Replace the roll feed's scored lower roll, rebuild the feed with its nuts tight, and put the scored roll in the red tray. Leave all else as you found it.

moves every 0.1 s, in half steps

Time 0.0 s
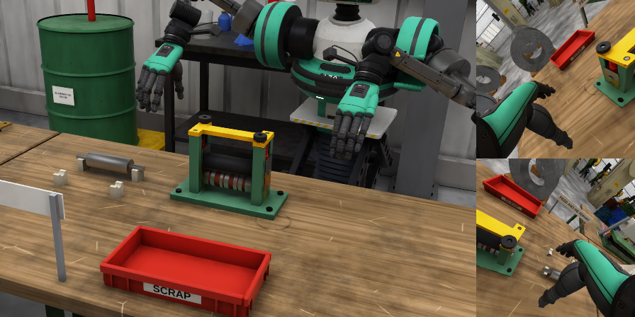C524 R460611582501600500451501413096t515488623i521606624m504606625r487607622l472604602e467551688 L562616533500600499549501587096t515512623i521394624m504394625r487393622l472396602e652603553

hold
B500497502
B499488506
B498477512
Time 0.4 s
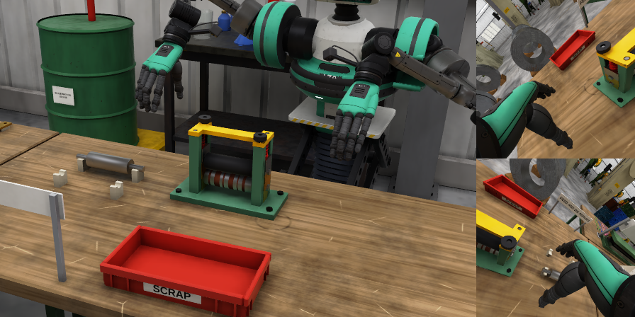C524 R459611582500600501452501412096t515488623i521606624m504606625r487607622l472604602e465551688 L562616534499600500548501588096t515512623i521394624m504394625r487393622l472396602e651603555

B497466518
B497457523
B496451526
B496450527
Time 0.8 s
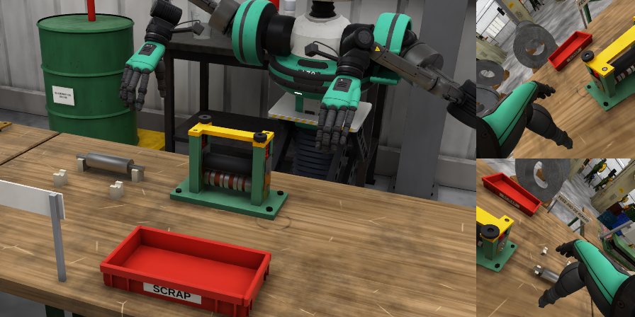C524 R448611584501600500458501409096t515488623i521606624m504606625r487607622l472604602e449551690 L554615544500600499541501591096t515512623i521394624m504394625r487393622l472396602e643603569

R500500500 L500500500 B497451526
B497455525
B497461522
B497470516
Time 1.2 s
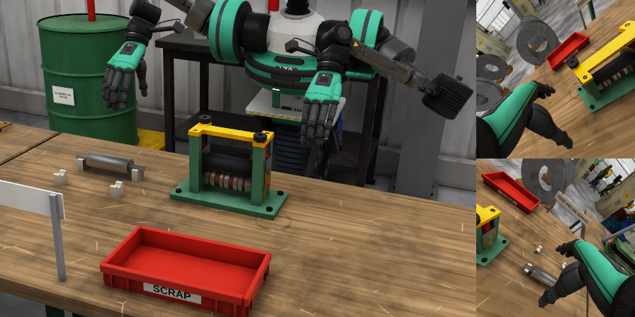C524 R437611585501600500464501407096t515488623i521606624m504606625r487607622l472604602e430551690 L546615552500600499535501594096t515512623i521394624m504394625r487393622l472396602e633603584

B498480510
hold
hold
hold
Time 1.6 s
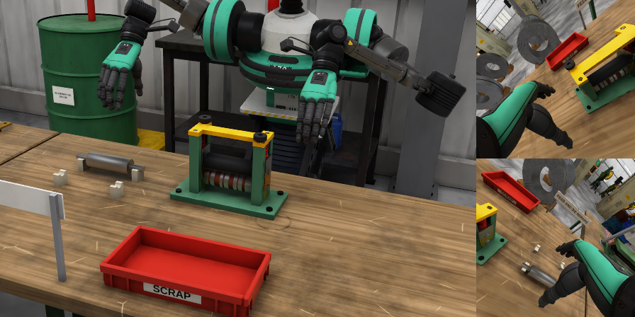C524 R436611585501600500465501406096t515488623i521606624m504606625r487607622l472604602e425551691 L545616553500600499534501594096t515512623i521394624m504394625r487393622l472396602e630603588

hold
hold
hold
hold
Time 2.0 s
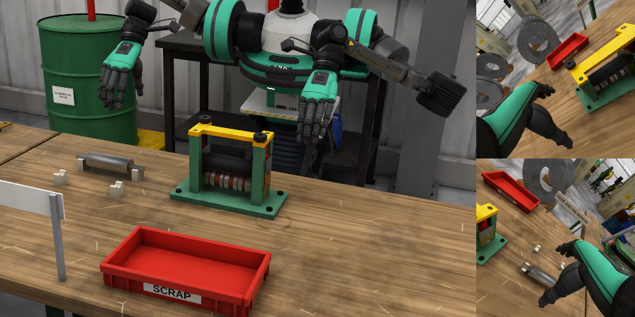C524 R436611585501600500465501406096t515488623i521606624m504606625r487607622l472604602e426551691 L544615553500600499534501594096t515512623i521394624m504394625r487393622l472396602e630603588

Li501500500r500508501l500501501
Li502500500m501500500r500538496l502520507
Li502500500m502500500r502563471l505552498
Lr502554450l507562471
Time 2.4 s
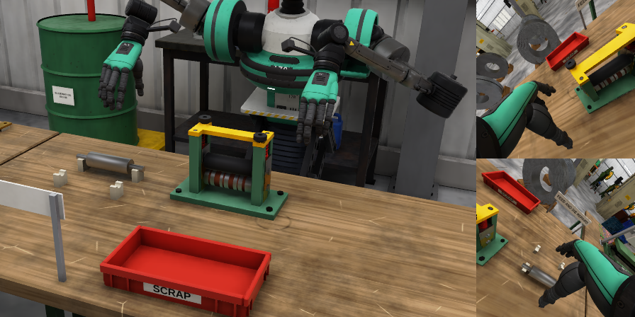C524 R436611585501600500465501406096t515488623i521606624m504606625r487607622l472604602e426551691 L545616553500600499534501594096t515512623i523395624m505394625r488447606l475434607e630603588

Lr502527451l505541452
Lr501505473
Ll500500485
Lr500499497l501500498
Ll501500498
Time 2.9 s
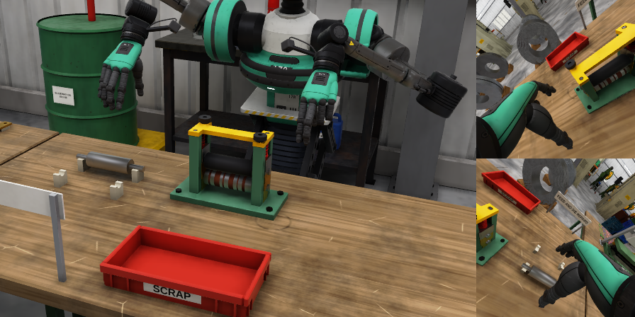C524 R436611585501600500465501406096t515488623i521606624m504606625r487607622l472604602e426551691 L545616553500600499534501594096t515512623i523394624m506394625r490460567l479461563e630603588

Ri501500500r500492501l500499501
Ri502500500m501500500r500462496l502480507 Ll500500498
Rm502500500r502437471l505448498 Ll500500499
Rm502500500r502447450l507438471 Ll500500499
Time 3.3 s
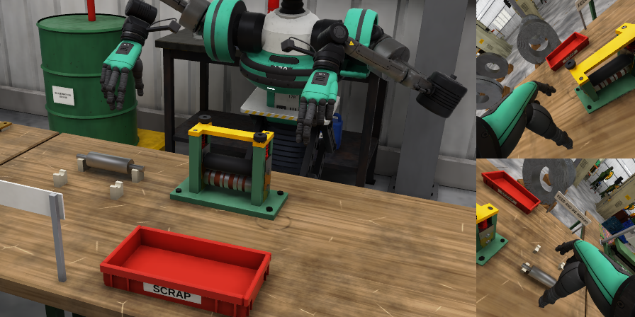C524 R436611585501600500465501406096t515488623i523605624m505606625r488553606l475566607e426551691 L545616553500600499534501594096t515512623i523394624m506394625r490460566l479461560e630603588

Ri501500500r502474451l505459452
Rr501495473l502486462
Rl500500482
hold
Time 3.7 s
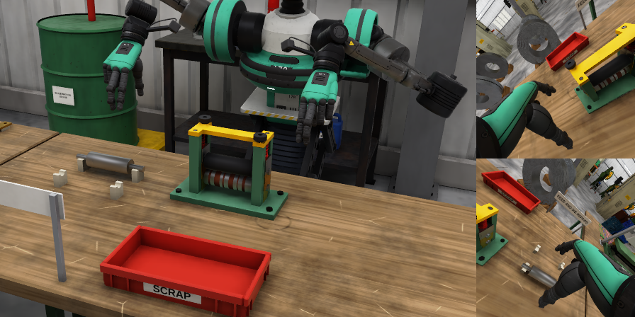C524 R436611585501600500465501406096t515488623i524605624m506606625r490540568l478538561e426551691 L545616553500600499534501594096t515512623i523394624m506394625r490460566l479461560e630603588

R506498498500502500500t500505501i500491501m500494500r500500498 L497498499500508500500t500495501i501509501m500506500
R516496495500508500500t500511501i500486501m500489500 L491494497500520500500t500489501i501514501m500511500
R528494489500514500500t500511501i500486500m500488500 L485488491500536500500t500489501i500514500m500512500
R540490484500520500500t500512500i500489500m500488500 L478484488500552500500t500488500i500511500m500512500
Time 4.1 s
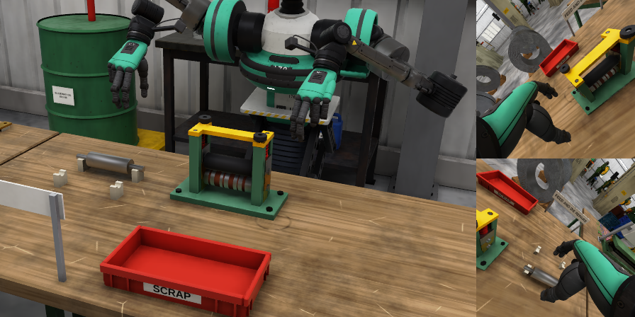C524 R440610584501600500459501409079t515499624i524590625m506595625r490540566l478539560e427548688 L542614552500600500552500586079t515501624i524410625m506405625r490460566l479461560e630603588

R549488480500526500500t500512500i500488500m500488500 L475484487500560500500t500488500i500512500m500512500
R558488479500530500500t500513500i500488500m500488500 L472482487501562502500t500487500i500512500m500512500
R563486476500532500500t500512500i500495500m500488500e534466442 L471482488501564502500t500488500i500505500m500512500
R563486476500534500500t500504500i500496500m500495500e525486436 L472482487499564503500t500496500i500504500m500505500
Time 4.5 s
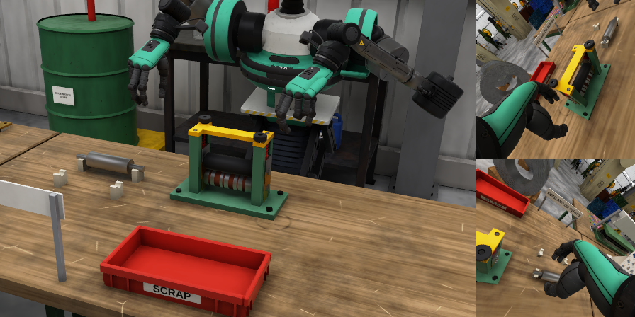C524 R452607579500600500439500421051t515513624i524579625m506580625r490540566l478539560e435538677 L536610549500600500585500553051t515487624i524421625m506420625r490460566l479461560e627603586

R562486474500534500500t500503500m500496500e523494433 L472482487498564501500t500497500m500504500
R563486476500534500500t500502500l501501499e527496431 L471482488500564500500t500498500
R563486476499534498500t501515498i499493499m500492498r500501498l501501498e527502428 L471482488500564500500t501485498i499507499m500508498r500500498l500500498
R563486476499534498500t500501500i500499500m500499500r500501500l501500500e517524423 L472484487500562500500t500499500i500501500m500501500r501500500l501500500
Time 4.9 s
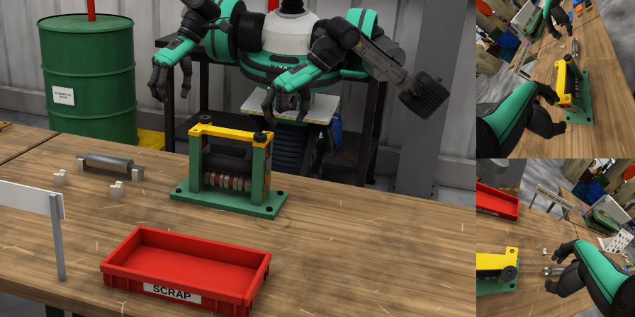C524 R466604574500600500421500439038t516521624i523574625m506575624r490540565l479539559e441538662 L530606546500600500600500508038t516479624i523426625m506426624r490460565l478461559e617602582

R557488478500530500500t500499500i500501500e498556420 L476484489498556501500t500501500i500499500r500500501
R544492483500522500500r500500501l500500501e485580424 L480488491498542501500t499506501r500500501l500500501
R535494487500516500500e476612425 L484490494500532500500
R517494494499512498500e477618439 L487490494500530500500
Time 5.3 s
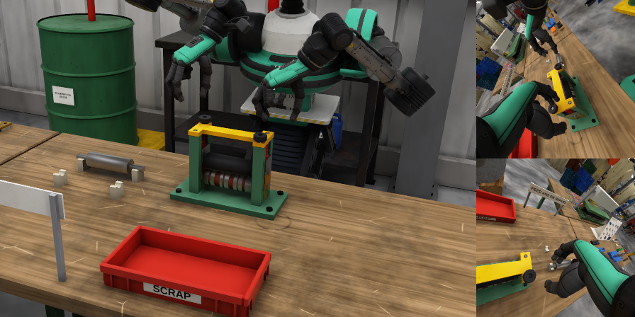C524 R475602570500600500412500452045t515517624i523577625m506577625r490540566l479539560e439554645 L526604545500600500597500478046t515484625i524423625m506423625r490460566l478461560e607599578

R502500499501508497500e485592462 L490492495500526500500
R496498500 L493494497500514500500
hold
hold
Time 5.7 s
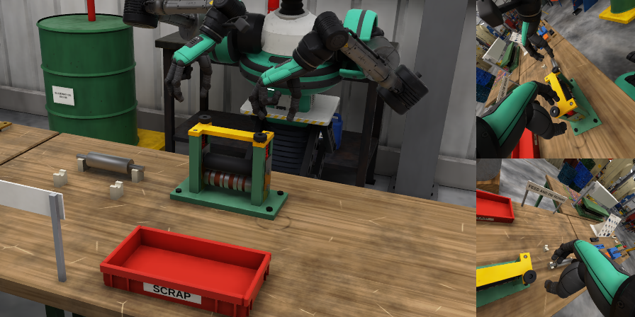C524 R475602570501600500411501455045t515517624i523577625m506577625r490540566l479539560e437565641 L525603544500600500595500468046t515484625i524423625m506423625r490460566l478461560e602598577

hold
hold
hold
L502500499
hold
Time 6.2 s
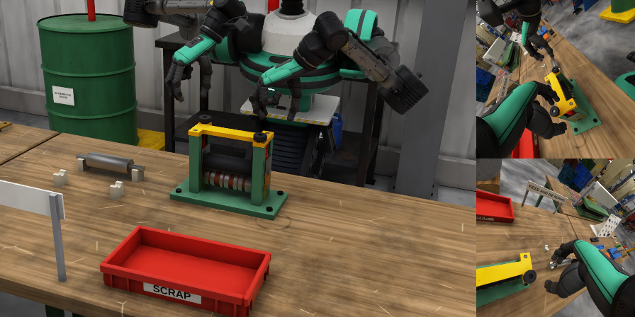C524 R475602570500600500411500454045t515517624i523577625m506577625r490540566l479539560e437565641 L525603544500600500595500469046t515484625i524423625m506423625r490460566l478461560e602598577

hold
hold
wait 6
R497498502
R492496503499500503500
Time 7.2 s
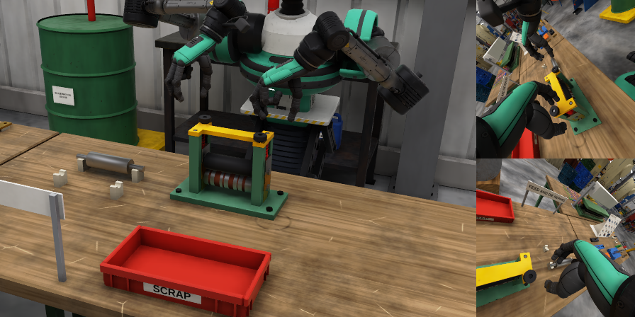C524 R474602570500600500411500454045t515517624i523577625m506577625r490540566l479539560e437565641 L525603544500600500595500469046t515484625i524423625m506423625r490460566l478461560e602598577

R483490504500500504500
R474486507502498506500
R464480511501498509500e489480524
R457476514502498511500e489470531
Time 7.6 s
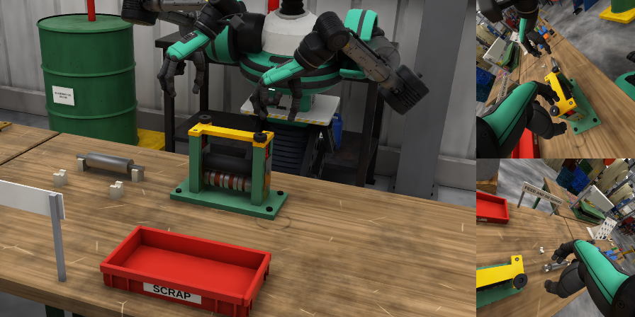C524 R469599572496600501411497454045t515517624i523577625m506577625r490540566l479539560e435563644 L525603544500600500595500469046t515484625i524423625m506423625r490460566l478461560e602598577

R450472518503498512500e489464538
R441470526506498513500e485464547
R434466531506498513500e484466553
R429462534506498513500e484466560
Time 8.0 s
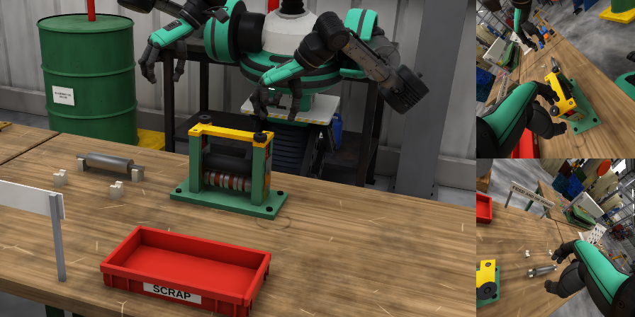C524 R456593577487599504413490452045t515517624i523577625m506577625r490540566l479539560e432555654 L525603544500600500595500469046t515484625i524423625m506423625r490460566l478461560e602598577

R424462542507498510500e486468566
R423462550507498507500e486472574
R421464555507498507500e486476578
R425466560508496505500e487484582
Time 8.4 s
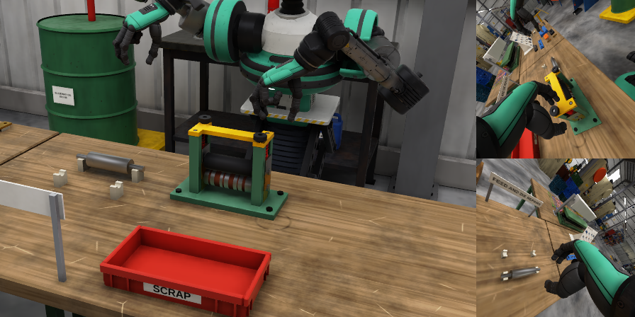C524 R439585587481598508414487450045t515517624i523577625m506577625r490540566l479539560e429550670 L525603544500600500595501469046t515484625i524423625m506423625r490460566l478461560e602598577

R428472565507496500500e488492584
R432480568508494497500e489502586
R439486568507492493500e490510585
R448496567506488491500e490524580
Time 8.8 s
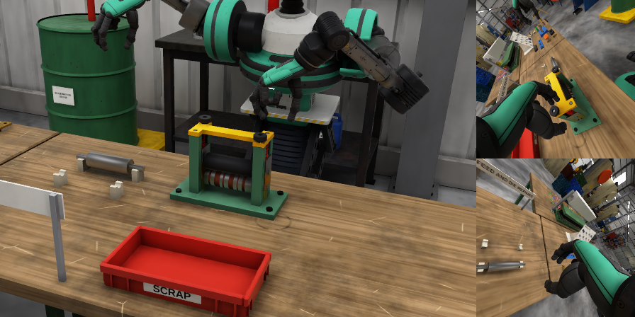C524 R425581601483598513417493445045t515517624i523577625m506577625r490540566l479539560e426550688 L525603544500600500595500469046t515484625i524423625m506423625r490460566l478461560e602598578

R458504560504484488500e489534576
R470514553503480486500e490542569
R482520542500476486500e489550560
R495526532497472485500e488558548
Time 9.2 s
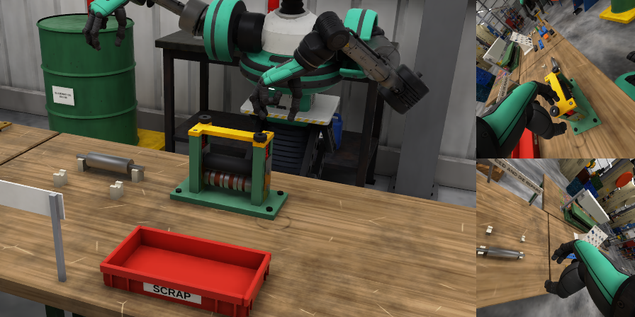C524 R419584612491599512426502433045t515517624i523577625m506577625r490540566l479539560e424559703 L525603544500600500595501469046t515484625i524423625m506423625r490460566l478461560e602598577

R507530519496468483500e488562536
R519532507495466484500e489562524
R527530497493464485500e490562514
R533528488492464488500e489560502
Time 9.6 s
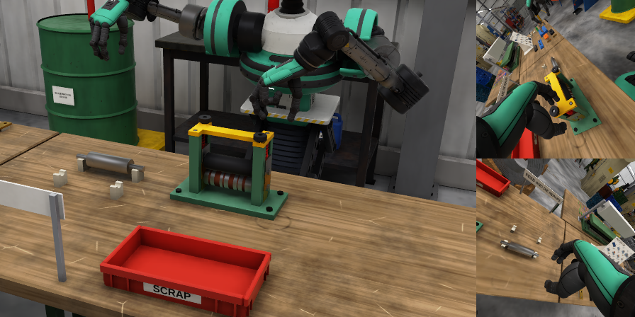C524 R423591614500600507446506416045t515517624i523577625m506577625r490540566l479539560e421573709 L525603544500600500595500469046t515484625i524423625m506423625r490460566l478461560e602598578

R536526482493466490500e489554490
R535522477493468493500e488548482
R534520476494472494500e490544478 Le500502500
R531518475494476499500e493538474
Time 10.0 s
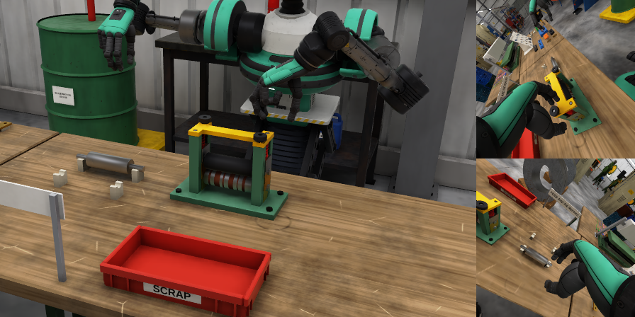C524 R431596609505600503468504405045t515517624i523577625m506577625r490540566l479539560e419584706 L525603544500600500595500469046t515484625i524423625m506423625r490460566l478461560e602598577

R530512473496478500500e492528469
R527512475498480501500e493522471
R525510477497484502500e496516472
R524508478497486502500e497512473
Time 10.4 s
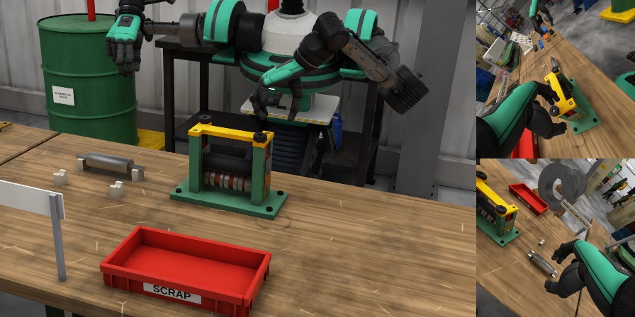C524 R437599604503600501483501402045t515517624i523577625m506577625r490540566l479539560e418589699 L525603544500600500595500469046t515484625i524423625m506423625r490460566l478461560e602598577

R523506480499486503500e496508476
R520504483499488503500e497504481
R516502485498490504500e499500487
R512502490499492503500e499504487
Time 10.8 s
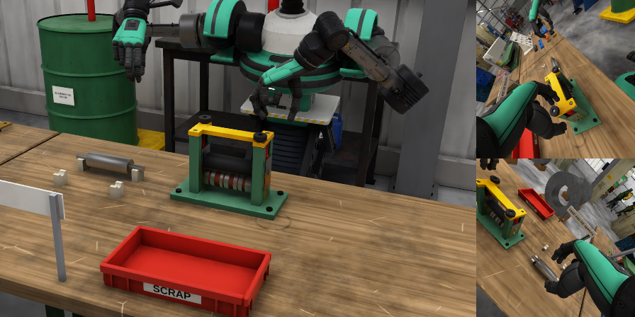C524 R441600600501600500492500400045t515517624i523577625m506577625r490540566l479539560e417590695 L525603544500600500595500469046t515484625i524423625m506423625r490460566l478461560e602598578

R510502493499494503500e499502491
hold
R502498499
hold
hold
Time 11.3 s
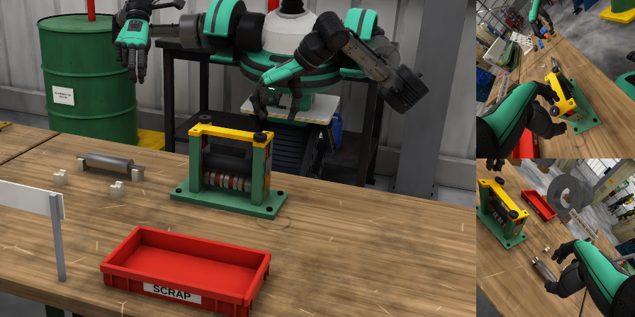C524 R442600599500600500495500400045t515517624i523577625m506577625r490540566l479539560e417591694 L525603544500600500595500469046t515484625i524423625m506423625r490460566l478461560e602598578

hold
hold
R503500501
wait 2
R500498500
hold
R502498499500502500500
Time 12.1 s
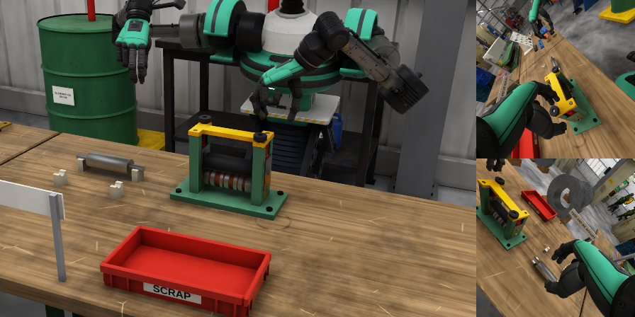C524 R443600599500600500495500400045t515517624i523577625m506577625r490540566l479539560e417591693 L525603544500600500595500469046t515484625i524423625m506423625r490460566l478461560e602598578

R514500489500512500500 L497500499500506500500
R530502476500524500500 L496500498500512500500
R545502464502538499500 L492500495499516498500
R558500453502548499500 L491500494499520498500
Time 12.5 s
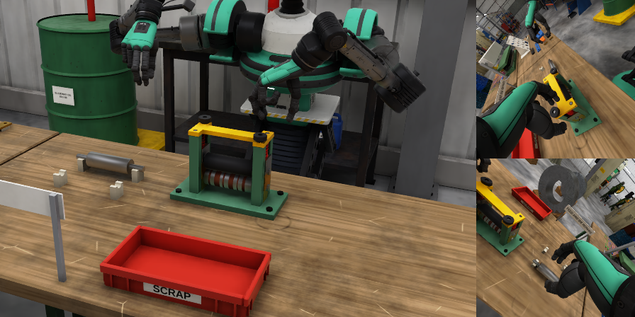C524 R448600594500600500478501403045t515517624i523577625m506577625r490540566l479539560e417595682 L524603543500600500592500462046t515484625i524423625m506423625r490460566l478461560e600597577

R566498448500554500500e525508372 L490500495500526500500
R570498446498558501500e532480377 L488502493500530500500
R570500446498558501500e535456392 L487500494500532500500
R569500448500556500500e541434402 L485500495500532500500
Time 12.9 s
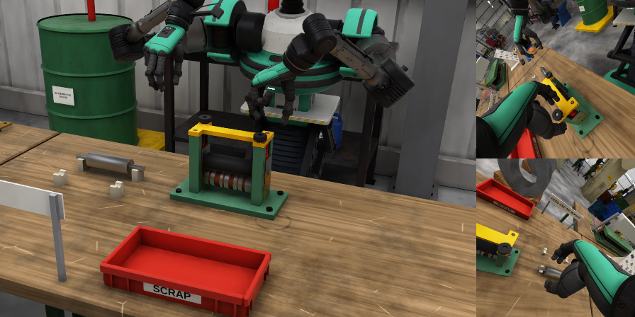C524 R463600583500600500440500420045t515517624i523577625m506577625r490540566l479539560e424592656 L522604542500600500582500443046t515484625i524423625m506423625r490460566l478461560e591593576

R569500448501556497500e548406416 L485500495498532501500
R568500447501558497500e561390425 L487504494500530500500e462470503
R566502448500558500500e574396431 L490508495500526500500e472468504
R562510453500552500500 L492516495500520500500
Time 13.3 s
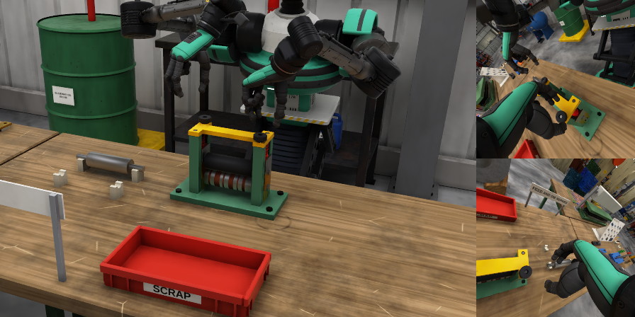C524 R477600572500600501412501452045t515517624i523577625m506577625r490540566l479539560e437571639 L519605541500600500568500426046t515484625i524423625m506423625r490460566l478461560e583587577

R545530466498536501500e561446461 L496520498498512501500e488494500
R522554483498520501500e532462487 L497526499e500512500
R506552494e512478500 L499522503e505516497
R500542500e500490504 L499518503
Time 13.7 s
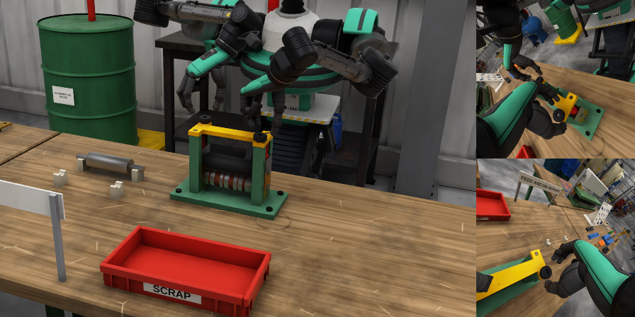C524 R484610567499600500405499469045t515517624i523577625m506577625r490540566l479539560e446563634 L518610540500600500564500423046t515484625i524423625m506423625r490460566l478461560e582588577

R500520500499500498500e500490504 L500508500
R501506502
hold
hold
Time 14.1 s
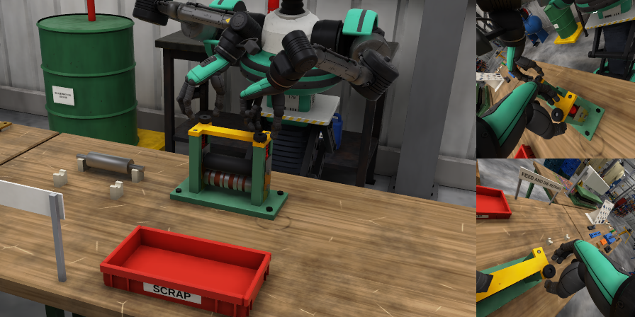C524 R484612567500600500405500469045t515517624i523577625m506577625r490540566l479539560e446561634 L518611540500600500564500423046t515484625i524423625m506423625r490460566l478461560e583589577

hold
hold
hold
R505508497500466500500t500506500i500495500m500494500e487482520 L494510494501468497500t500493500i500505500m500506500
R507514496500438500500t500512500i500489500m500489500e470488534 L486518490501440497500t500487500i500511500m500511500
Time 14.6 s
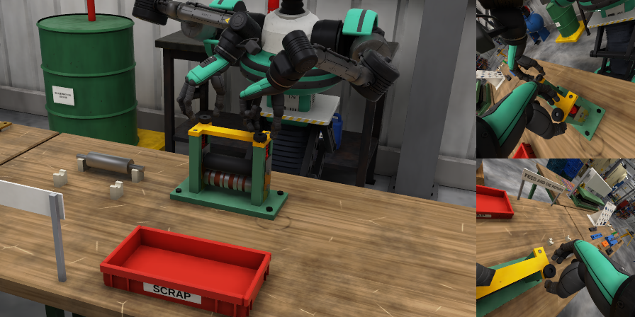C524 R484613566500600500408500460043t515518624i523576625m506576625r490540566l479539560e445560636 L517612540501600500570499429044t515483625i524424625m506424625r490460566l478461560e584590577

R506508498500452500500t500512500i500488500m500488500e474496526 L490512492500452500500t500487500i500512500m500512500
Rt500511500i500489500m500489500 Lt500489500i500511500m500510500
Rt500504499i500498499m500498499l500500499 Lt500494498i500501499m500502499l501500499
Rt501513496i499495498m500495497r500500497l500500497 Lt501484495i499504498m500505497r500500497l501500497
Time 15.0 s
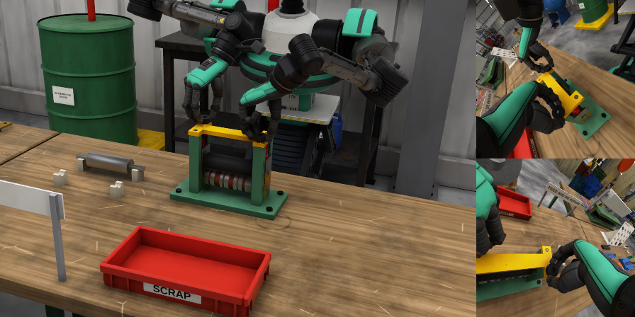C524 R484614566500600500419500442024t515527625i524566626m506565626r490540566l479539560e442560639 L516613539501600500584499445024t515474625i524435626m506434626r490460566l478461560e589593577

Rt502523491i498490496m500491495 Lt502475490i498508496m500510494
R500500500t502517495i499492498m500493497r500500497l501500497 Lt502475491i498510497m500511495r500500497l501500497
Rt502517495i499490498m500491497r500500497l501501498 Lt502475491i498512497m500513495r500500497l501500497
Rl501501498 Li499512497
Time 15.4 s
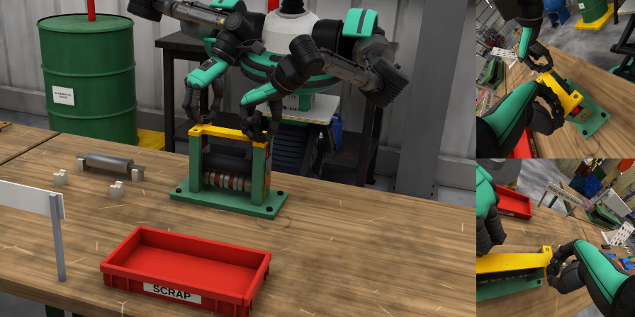C524 R485614566500600500419500442022t515529624i524566625m506565625r490540562l479540556e442560639 L516614539501600500584499445022t516471624i523434625m506434625r490460562l479461556e589593577

Rr500500497l500500498 Lm499513495r500500497l500500498
Rr500500497l500500498 Lr500500497l500500498
hold
Rr500501497l500501498 Lt501474491r500499497l500499498
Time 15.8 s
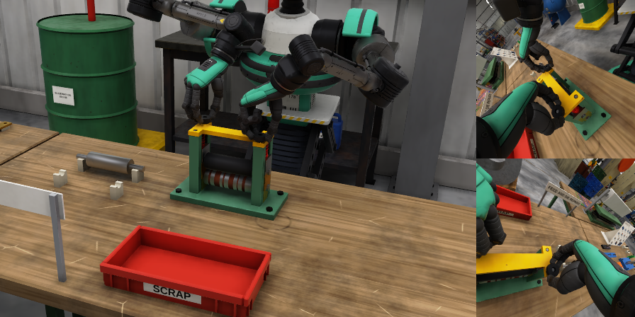C524 R485614566500600500418500442022t515528624i524565625m506565625r490540559l479540554e442560639 L516613539501600500584499445022t516472624i524435625m506434625r490460559l479461553e589593577

hold
hold
R500500500500454500500t503518495r500501499l500501498 L500500500500454500500
R500500500500406500500 L500500500500406500500r499499499l500499499
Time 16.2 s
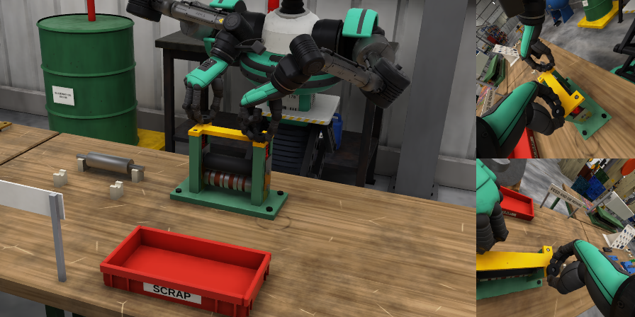C524 R485615566500600501426500432022t515528624i524565625m506565625r490541557l478541552e439560641 L516614539501600500590499456022t516472624i524435625m506435625r490459557l479460552e593595577

R498498501497388499500t503519494r499501499e432528575 L501500502498388501500
R498498501497388499500t502522493i498489496m500490496r499501499 L500500500498388501500
R498498501498392501500t502524492i498488496m500489496 L500500500500392500500r500498499l500499499
R498500501500396500500t502525491i498487495r500501500 L500500500500396500500
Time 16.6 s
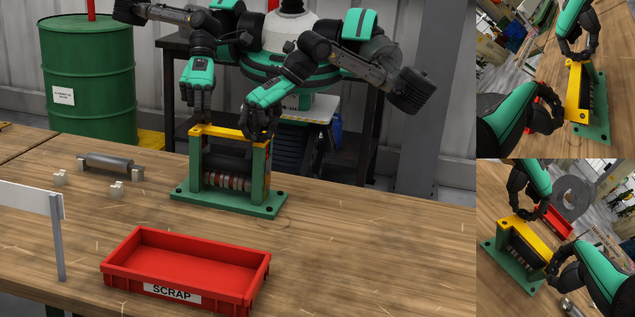C524 R484614566499600501499501400021t516529624i524566625m506565625r490542556l478542551e427568655 L516613539501600500594499535021t514471624i524436625m506434625r490458556l478459551e608599579

R497500499499400498500m499488495 L500500500500398500500
R497500499499402498500t501524491e493532500 L500500500500400500500
R497498499500400500500e504542476 L500500500500398500500
R497500499500394500500 L499500498499392498500
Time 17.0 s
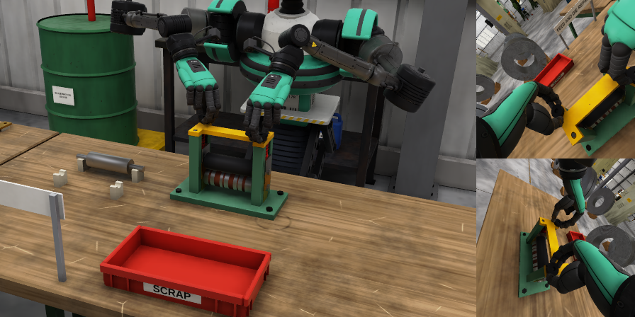C524 R484614566499600500567501426021t517530624i524566625m505565625r490543556l478542551e425576655 L516613539500600500545500589021t514471624i524435625m506434625r490457555l478458550e605597578

R497500499500388500500 L499500498499388498500e421478492
R498500501500386500500 L500500500499388498500t505475491e420454494
R500500500502410499500t499522492i498484495 L502500499499412498500e440446499
R501500502502454499500 L502500499499456498500
